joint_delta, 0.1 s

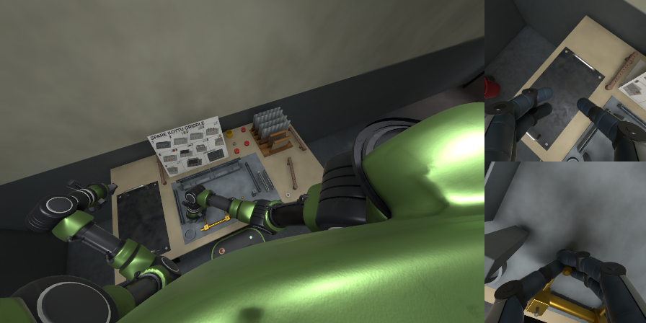R joints -45 10 66 36 -75 87, 352 121 47, 6 -8 -100, 63 -77 10, 0, tips 0 -10 143, 12 1 142, -12 12 146. L joints 33 1 126 36 -99 97, 481 415 356, 32 30 -90, 57 -82 -6, 30, tips 0 24 146, 12 -23 147, -12 -23 147. Torso joints 816. Base. Camera 93 -22 1003, 44 -19 -88, -39 -92 0

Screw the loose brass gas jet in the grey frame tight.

R514433574515693755500t500511495i500499499m500486494 L500499501500500500501t500500500i500500499m500500499 B500500500
